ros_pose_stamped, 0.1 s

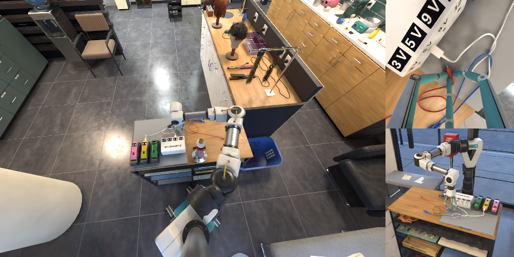R 528 -340 27, 0 0 -100, 90 -43 0, 12, tips 0 -13 200, 14 8 200, -8 3 200. Base. Head -42 60. Camera 49 -54 1026, 37 -33 -87, -67 -74 0
pose: {position: {x: 0.5285, y: -0.3398, z: 0.0266}, orientation: {x: 0.847, y: 0.532, z: -0.002, w: 0.002}}
gripper: {position: 0.0117}
thumb: {thumb_x: 0.0000, thumb_y: -0.0125, thumb_z: 0.1997}
index: {index_x: 0.0137, index_y: 0.0076, index_z: 0.1999}
middle: {middle_x: -0.0078, middle_y: 0.0033, middle_z: 0.2004}
base: {forward: 0.0000, left: 0.0000, turn_left: 0.000}
head: {pan: -0.734, tilt: 1.048}

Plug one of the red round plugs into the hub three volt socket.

pose: {position: {x: 0.5281, y: -0.3385, z: 0.0242}, orientation: {x: 0.846, y: 0.533, z: -0.002, w: 0.000}}
gripper: {position: 0.0000}
thumb: {thumb_x: 0.0000, thumb_y: 0.0004, thumb_z: 0.1947}
index: {index_x: -0.0033, index_y: -0.0014, index_z: 0.1929}
middle: {middle_x: 0.0092, middle_y: -0.0057, middle_z: 0.1924}
base: {forward: 0.0000, left: 0.0001, turn_left: 0.000}
head: {pan: -0.733, tilt: 1.048}
